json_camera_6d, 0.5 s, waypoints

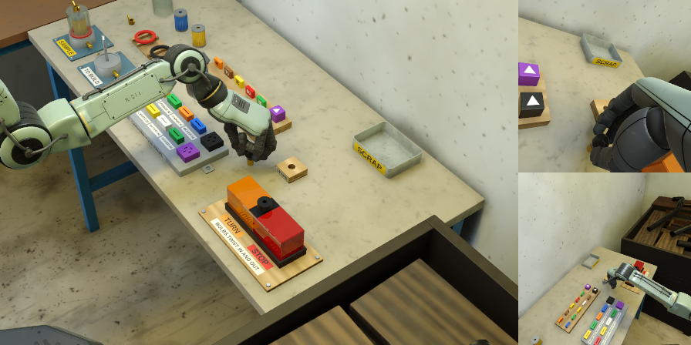R -20 -48 1653, 1 71 70, 99 11 -12, 15, tips 20 38 148, 31 73 150, 8 71 150, -13 48 74. Base. Camera 1182, 0 -71 -70
{"arm": {"position": [-0.020, -0.048, 1.653], "rotation": [0.169, -0.693, 0.701, 0.986, 0.115, -0.125], "gripper": 0.015, "thumb": [0.020, 0.038, 0.148], "index": [0.031, 0.073, 0.150], "middle": [0.008, 0.071, 0.150], "ring": [-0.013, 0.048, 0.074]}, "base": [0.000, 0.000, 0.000]}

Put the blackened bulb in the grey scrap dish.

{"arm": {"position": [0.041, -0.085, 1.605], "rotation": [0.088, -0.702, 0.707, 0.996, 0.060, -0.064], "gripper": 0.000, "thumb": [0.021, 0.050, 0.145], "index": [0.030, 0.066, 0.148], "middle": [0.007, 0.066, 0.147], "ring": [-0.013, 0.050, 0.069]}, "base": [0.000, 0.000, 0.000]}
